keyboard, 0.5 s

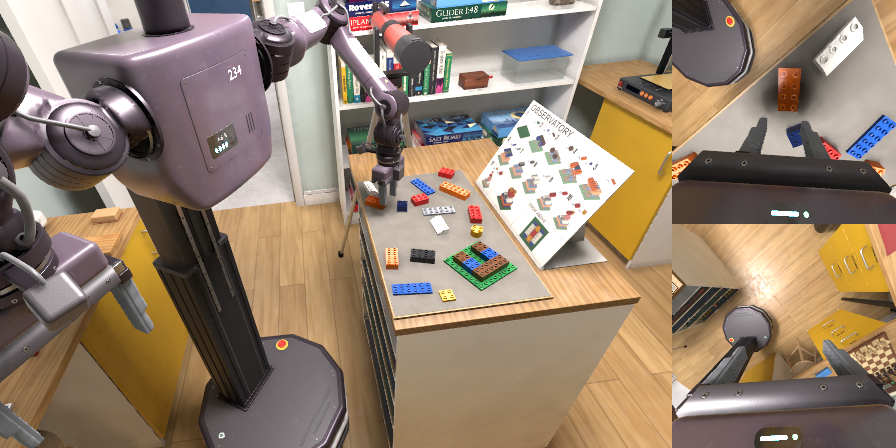R -252 309 195, 0 100 0, -44 0 -90, 110. L 109 677 979, 0 100 0, 60 0 80, 48. Base. Camera 1557, -5 62 78, 100 8 0

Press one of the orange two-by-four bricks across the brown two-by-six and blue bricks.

L> a30 f1 w29 q3
